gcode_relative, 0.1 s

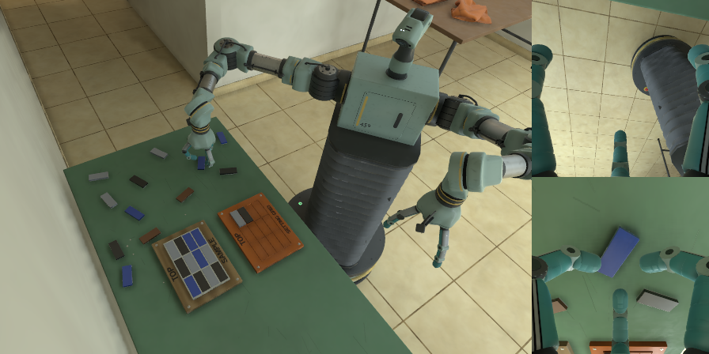R 286 -575 829, 0 0 -100, -37 93 0, 45, tips 0 -30 132, 26 15 132, -27 15 133. L 533 129 1077, 0 0 -100, 0 -100 0, 142, tips 0 82 147, 71 -41 147, -71 -41 147. Base. Camera 1123 -160 1830, -64 -13 -76, -29 95 8

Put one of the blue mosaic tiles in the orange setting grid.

T1 G91 G1 X-0.1 Y-0.2 Z-1.0 A0.0 B0.0 C0.0 S45.1
